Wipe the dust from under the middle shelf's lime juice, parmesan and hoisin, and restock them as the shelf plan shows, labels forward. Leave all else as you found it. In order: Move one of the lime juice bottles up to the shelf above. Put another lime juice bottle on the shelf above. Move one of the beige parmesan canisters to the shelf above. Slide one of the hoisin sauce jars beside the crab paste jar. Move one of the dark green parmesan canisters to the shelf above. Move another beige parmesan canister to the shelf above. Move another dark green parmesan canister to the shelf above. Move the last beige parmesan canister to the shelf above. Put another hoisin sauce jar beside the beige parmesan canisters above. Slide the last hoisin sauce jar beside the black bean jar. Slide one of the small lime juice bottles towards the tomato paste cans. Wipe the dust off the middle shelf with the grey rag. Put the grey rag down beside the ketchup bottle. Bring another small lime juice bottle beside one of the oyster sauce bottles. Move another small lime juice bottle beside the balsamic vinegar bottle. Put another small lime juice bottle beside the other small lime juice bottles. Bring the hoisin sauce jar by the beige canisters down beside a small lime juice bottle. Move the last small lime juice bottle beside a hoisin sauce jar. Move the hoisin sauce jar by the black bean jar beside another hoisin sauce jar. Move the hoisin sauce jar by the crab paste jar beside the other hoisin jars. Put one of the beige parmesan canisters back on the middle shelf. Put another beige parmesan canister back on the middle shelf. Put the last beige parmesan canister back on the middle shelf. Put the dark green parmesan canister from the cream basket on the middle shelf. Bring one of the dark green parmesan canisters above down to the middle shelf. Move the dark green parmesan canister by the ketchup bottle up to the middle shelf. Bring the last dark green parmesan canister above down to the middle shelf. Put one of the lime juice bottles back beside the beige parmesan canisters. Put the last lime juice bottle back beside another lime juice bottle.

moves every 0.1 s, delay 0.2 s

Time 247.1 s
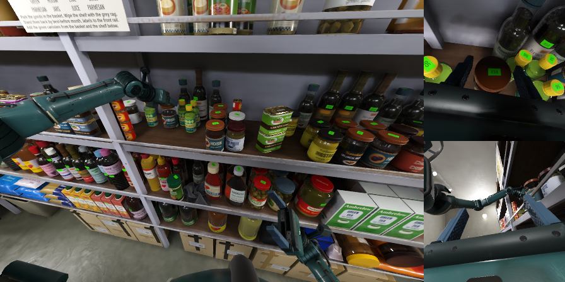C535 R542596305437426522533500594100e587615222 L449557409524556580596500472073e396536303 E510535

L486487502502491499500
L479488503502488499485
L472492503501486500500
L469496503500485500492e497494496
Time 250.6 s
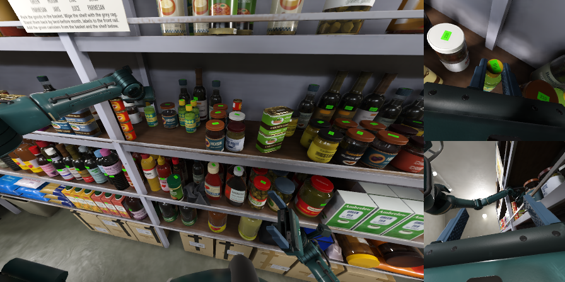C535 R542597305437426522533500594100e587615222 L424558412484558580598500519026e396534303 E510535

L501478499
L501486500
hold
hold
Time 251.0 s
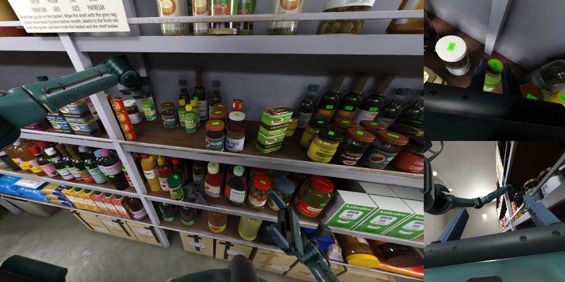C535 R542597305437426522533500594100e587615222 L424549412484558580598500519026e397531303 E510535

hold
L503503494
L507507488500499500500
L512510480500498500500
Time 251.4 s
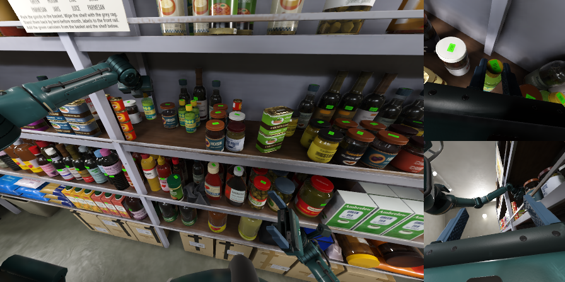C535 R542597305437426522533500594100e587615222 L425551410484558580598499520026e396531303 E510535

L517511475500497500500
L520510474500497501500
L521509475499497501500
L521506478499497500500e502496501
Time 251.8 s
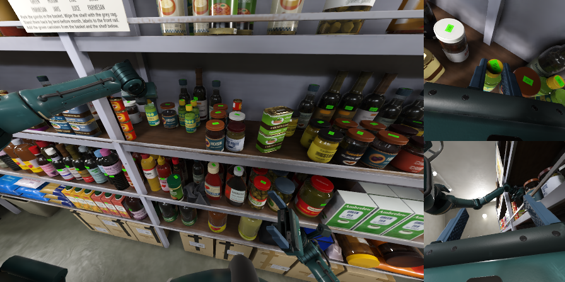C535 R542597305437426522533500594100e587615222 L432554401481557580597500523026e394533301 E510535

L522503482500498500500
L524501486500498500500
L526501489500497500500
L528500494500497500500
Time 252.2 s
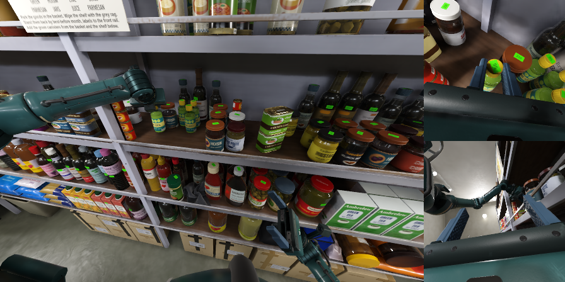C535 R542596305437426522533500594100e587615222 L443556392478557579596500527026e396532303 E510535

L529499499500497500500
L525499504
L519500506500498500500
L510500504
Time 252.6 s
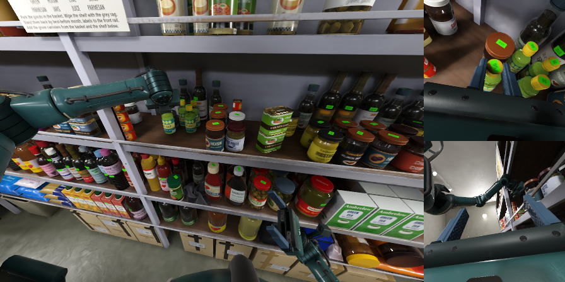C535 R542597305437426522533500594100e587615222 L454556392475557578595500531026e405530309 E510535

hold
L500499500
hold
L501500501
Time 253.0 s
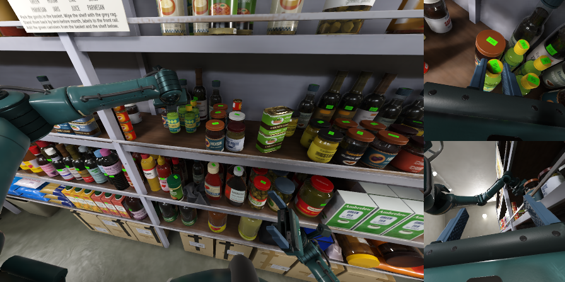C535 R542596305437426522533500594100e587615222 L456556393474557578595500532026e408530311 E510535

L504500504
L508501507
L509501509500499500500
L507501510
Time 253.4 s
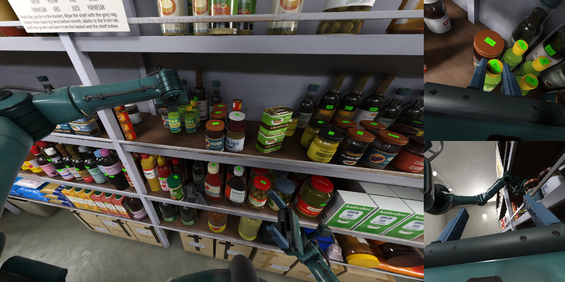C535 R542596305437426522533500594100e587615222 L458557395474558578595500532026e410530312 E510535

L505501509500499500500
L504502508
L503504504
L500506501
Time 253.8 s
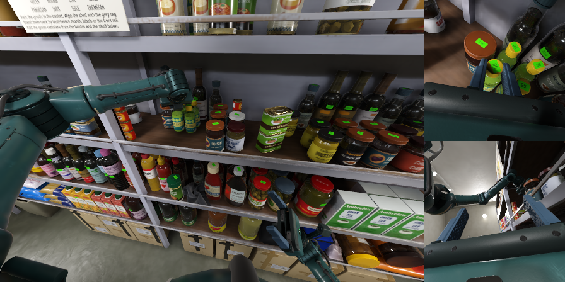C535 R542596305437426522533500594100e587615222 L461557399473558577594500534026e414530314 E510535

L499504500
L500502500500500500510
L500502500
hold
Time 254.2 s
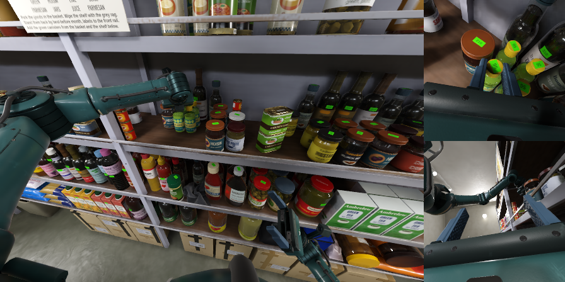C535 R542597305437426522533500594100e587615222 L461559399473557577594500533033e414531314 E510535

hold
hold
hold
L500494502501500501500
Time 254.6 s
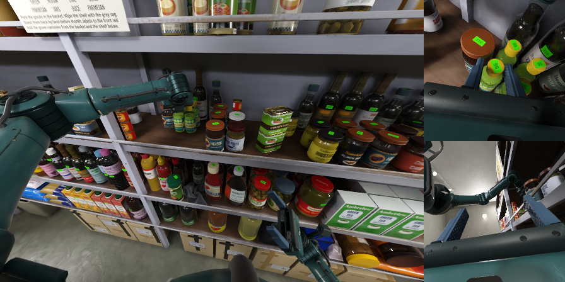C535 R542597305437426522533500594100e587615222 L461559399473558577594500533036e414531314 E510535

L500487504502501501500
L502485504502502501500e503491500
L505487505502502500500
L510490505502502500500
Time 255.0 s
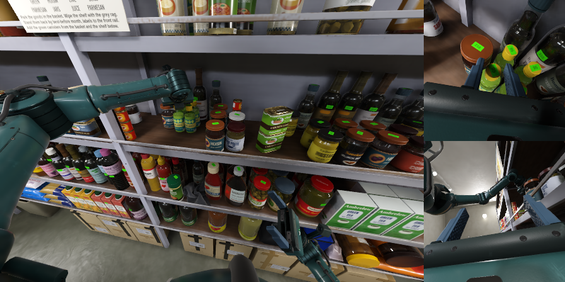C535 R542597305437426522533500594100e587615222 L461555401473556579595501532036e415529314 E510535

L514493505501503501505
L520494507501503501500
L528496508501504500518
L536499508500505499500
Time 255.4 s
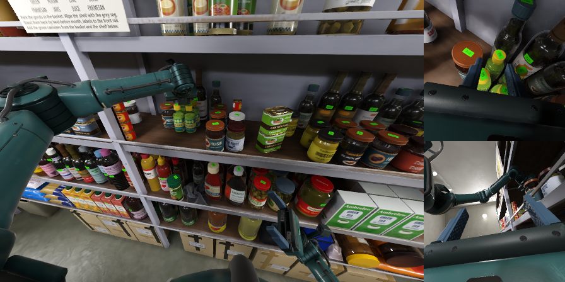C535 R542597305437426522533500594100e587615222 L467551403476554581596501528041e420528316 E510535

L541502507499505499522
L540504505498504500500
L537504505497504500518
L535504504496505499500
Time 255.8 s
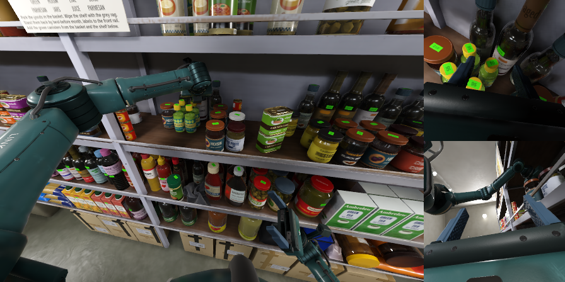C535 R542597305437426522533500594100e587615222 L484552406482555581598500522072e433528319 E510535

L532505502496504499508
L529507501496504499500
L525508500495504499500
L514504500
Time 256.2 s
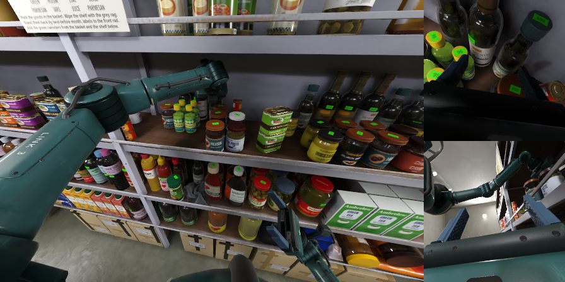C535 R542597305437426522533500594100e587615222 L498554408487561578599500516089e446529320 E510535

hold
hold
L499500500
hold
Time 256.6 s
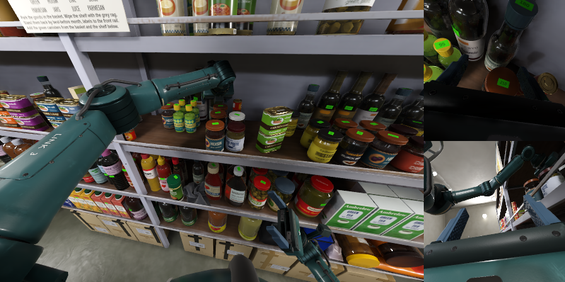C535 R542597305437426522533500594100e587615222 L502555408489563577599500514089e449530320 E510535

hold
L506504499498502500500
L512508497496503499500
L513511496496503499500e508500500
L511513495496504499500
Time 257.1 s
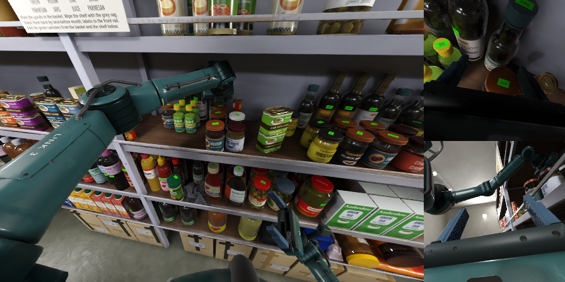C535 R542597305437426522533500594100e587615222 L504557407491564576599500512089e451530320 E510535

L508514495495503499500
L505514495495502500500
L503509497497502500500
hold
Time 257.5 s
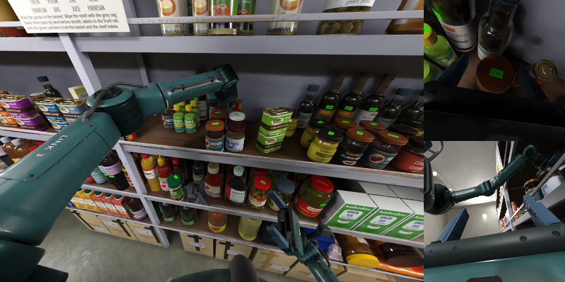C535 R542597305437426522533500594100e587615222 L508563405495570572600500508089e452532320 E510535

hold
L500500500500500500460
L500500500500500500460
L500500500500500500460
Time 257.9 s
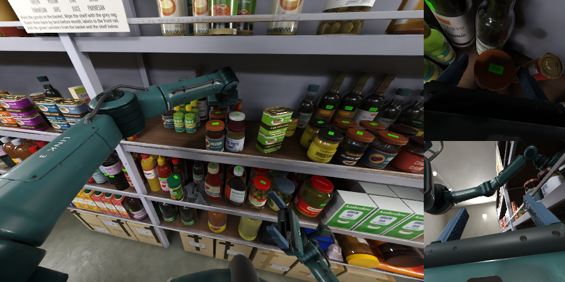C535 R542597305437426522533500594100e587615222 L509564405496571570600500506089e452532320 E510535

L500500500500500500460
L500500500500500500460
L501500500500500500460
L501499500500500500490
